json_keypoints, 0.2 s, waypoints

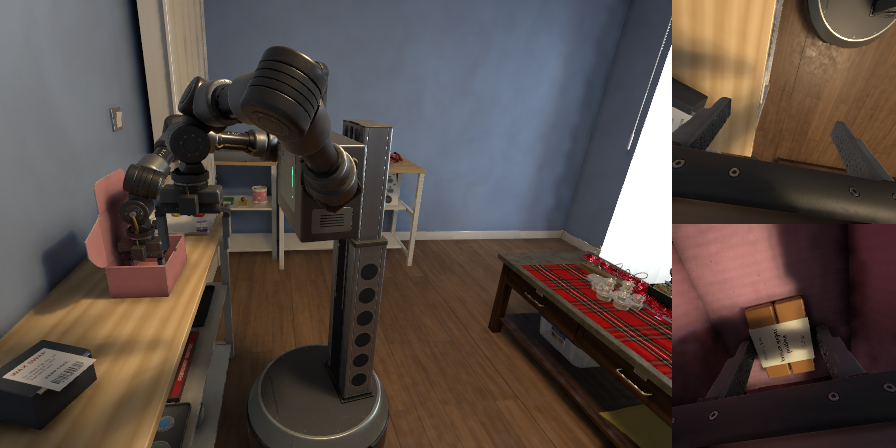R 543 32 21, 0 0 -100, -99 17 0, 68. L 390 323 243, 0 0 -100, -98 18 0, 110. Base. Camera 353 1072 569, -31 -88 -36, -95 32 5
{"right": {"points": [542.9, 32.3, 140.9, 586.2, 24.5, 20.9, 499.6, 39.5, 20.9]}, "left": {"points": [390.0, 322.8, 362.8, 326.1, 334.3, 242.8, 454.1, 311.5, 242.9]}, "base": [0.0, 0.0, 0.000]}

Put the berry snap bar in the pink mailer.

{"right": {"points": [543.0, 31.8, 162.7, 586.3, 24.3, 42.7, 499.8, 40.1, 42.8]}, "left": {"points": [390.0, 322.0, 363.0, 325.5, 334.1, 243.3, 453.4, 310.7, 242.7]}, "base": [0.0, 0.0, 0.001]}
